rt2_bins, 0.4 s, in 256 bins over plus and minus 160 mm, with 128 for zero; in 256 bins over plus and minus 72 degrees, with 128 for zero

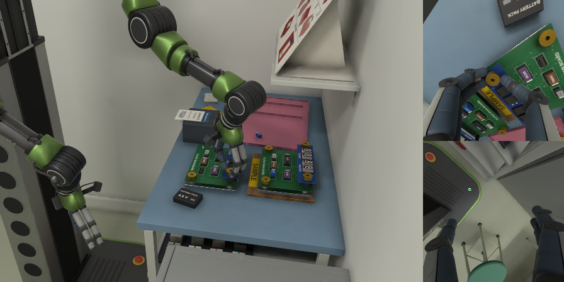R 146 -205 723, 26 -13 -96, 70 -65 28, 126, tips 0 -75 146, 12 74 147, -12 74 147. L 519 -43 873, 7 -6 -100, -72 69 -9, 23, tips 0 21 145, 12 -20 147, -12 -19 146. Base. Camera 602 -958 1503, -13 85 -51, 99 16 2

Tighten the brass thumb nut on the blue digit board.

0 128 128 128 128 128 128 0 128 128 128 128 128 128 128 128 128 128 126 128 128 128 211 210 128 128 128 128 128 128 128 127 128 128 128 128
